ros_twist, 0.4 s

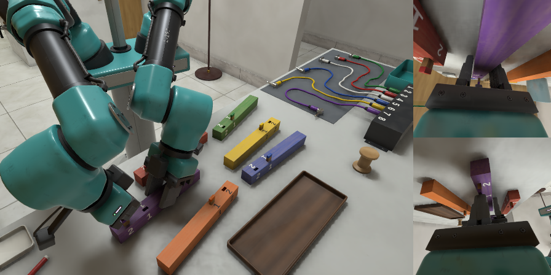R 808 -231 67, -13 42 -90, -95 -31 -1, 0. L 778 -159 27, 15 -46 -88, 95 31 0, 35. Camera 1138 -263 489, -66 39 -64, 50 86 1

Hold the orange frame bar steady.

right_twist: {linear: {x: 0.000, y: -0.001, z: 0.023}, angular: {x: 0.00, y: 0.00, z: 0.00}}
right_gripper: {position: 0.000}
left_twist: {linear: {x: 0.000, y: 0.000, z: 0.000}, angular: {x: 0.00, y: 0.00, z: 0.00}}
left_gripper: {position: 0.047}
